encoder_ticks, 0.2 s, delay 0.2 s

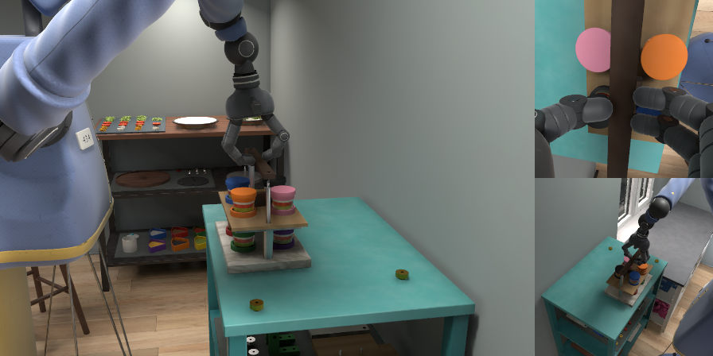R joints 132 28 -108 134 -68 21 9, 547 -53 219, 14 1 -99, -99 -10 -14, 19, tips 0 -23 159, 15 18 160, -15 18 160. Torso joints 615. Base. Camera 454 -1282 530, 9 96 -27, 100 -9 0
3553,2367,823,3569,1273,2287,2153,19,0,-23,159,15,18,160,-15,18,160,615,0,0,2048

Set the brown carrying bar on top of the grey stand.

3545,2370,821,3574,1276,2274,2156,4,0,-3,146,15,2,151,-15,2,151,615,0,0,2048
